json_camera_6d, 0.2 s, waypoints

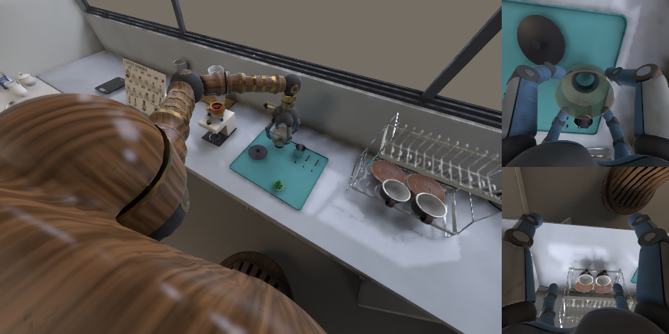R 574 257 242, 0 57 82, -30 -78 55, 195, tips 0 -110 179, 109 0 179, 0 109 179, -109 0 179. L 170 -184 932, 0 57 82, -27 -79 55, 106, tips 0 62 179, 63 0 179, 0 -63 179, -63 0 178. Base. Camera 1649, 0 -57 -82
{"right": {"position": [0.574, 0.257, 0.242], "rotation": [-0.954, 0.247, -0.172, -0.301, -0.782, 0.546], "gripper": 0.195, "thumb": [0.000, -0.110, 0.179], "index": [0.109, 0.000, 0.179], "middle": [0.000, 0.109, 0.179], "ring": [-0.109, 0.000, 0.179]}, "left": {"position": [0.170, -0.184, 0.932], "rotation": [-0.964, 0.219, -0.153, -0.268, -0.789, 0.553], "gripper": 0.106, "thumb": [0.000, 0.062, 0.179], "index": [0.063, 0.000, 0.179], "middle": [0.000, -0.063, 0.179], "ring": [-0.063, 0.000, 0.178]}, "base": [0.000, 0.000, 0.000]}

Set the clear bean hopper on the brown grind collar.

{"right": {"position": [0.573, 0.257, 0.242], "rotation": [-0.954, 0.247, -0.171, -0.301, -0.781, 0.547], "gripper": 0.195, "thumb": [0.000, -0.110, 0.179], "index": [0.109, 0.000, 0.179], "middle": [0.000, 0.109, 0.179], "ring": [-0.109, 0.000, 0.179]}, "left": {"position": [0.170, -0.191, 0.921], "rotation": [-0.964, 0.219, -0.154, -0.267, -0.789, 0.553], "gripper": 0.091, "thumb": [0.000, 0.049, 0.176], "index": [0.044, 0.000, 0.175], "middle": [0.000, -0.044, 0.175], "ring": [-0.045, 0.000, 0.175]}, "base": [0.000, 0.000, 0.000]}
